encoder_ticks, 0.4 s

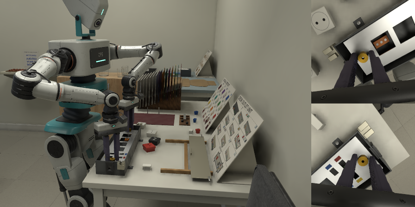R joints 63 74 -84 119 -106 76 85, 359 -338 56, 0 0 -100, -62 -78 0, 30. L joints 96 10 -120 118 82 -61 -85, 292 20 56, 0 0 -100, -23 -97 1, 30. Torso joints 392. Base. Camera 822 -1288 579, -27 93 -26, 96 28 1
2765,2891,1094,3398,839,2915,3010,30,3141,2159,685,3387,2978,1349,1085,30,392,0,0,2048

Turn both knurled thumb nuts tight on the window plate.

2773,2894,1092,3401,844,2920,2434,30,3109,2182,722,3394,2957,1304,1657,30,388,0,0,2048
